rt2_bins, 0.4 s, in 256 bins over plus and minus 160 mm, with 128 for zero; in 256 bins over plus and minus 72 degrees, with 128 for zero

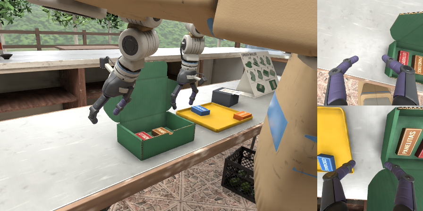R 480 -317 904, 12 -6 -99, 27 96 -3, 72, tips 0 -45 146, 0 44 146. L 511 52 955, 53 -3 -85, -1 -100 3, 58, tips 0 37 146, 0 -37 147. Base. Camera 62 430 1183, 55 -77 -32, -80 -60 4

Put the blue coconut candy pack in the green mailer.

0 129 46 123 129 125 121 108 128 128 128 128 128 128 128 128 128 128 128 128 138 128 128 128 128 128 128 128 128 128
